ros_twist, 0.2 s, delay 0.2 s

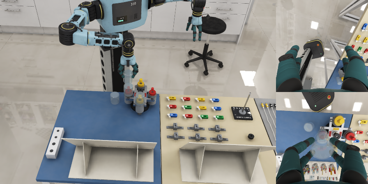R 419 -142 244, 0 -1 -100, 45 89 -1, 37, tips 20 -26 130, 19 27 131, -19 27 131, -19 -27 131. L 303 390 305, 0 0 -100, 96 -27 0, 112, tips 19 66 131, 19 -66 131, -19 -66 131, -19 66 131. Base. Camera 1500 -667 1226, -64 35 -68, 46 89 2

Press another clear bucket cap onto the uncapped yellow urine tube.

right_twist: {linear: {x: -0.019, y: 0.099, z: -0.152}, angular: {x: -0.01, y: -0.03, z: 0.14}}
right_gripper: {position: 0.022}
right_thumb: {thumb_x: 0.000, thumb_y: 0.000, thumb_z: 0.000}
right_index: {index_x: 0.000, index_y: 0.000, index_z: 0.000}
right_middle: {middle_x: 0.000, middle_y: 0.000, middle_z: 0.000}
right_ring: {ring_x: 0.000, ring_y: 0.000, ring_z: 0.000}
left_twist: {linear: {x: -0.001, y: 0.002, z: 0.000}, angular: {x: 0.00, y: 0.00, z: 0.00}}
left_gripper: {position: 0.112}
left_thumb: {thumb_x: 0.000, thumb_y: 0.000, thumb_z: 0.000}
left_index: {index_x: 0.000, index_y: 0.000, index_z: 0.000}
left_middle: {middle_x: 0.000, middle_y: 0.000, middle_z: 0.000}
left_ring: {ring_x: 0.000, ring_y: 0.000, ring_z: 0.000}
cmd_vel: {linear: {x: 0.000, y: 0.000}, angular: {z: 0.00}}
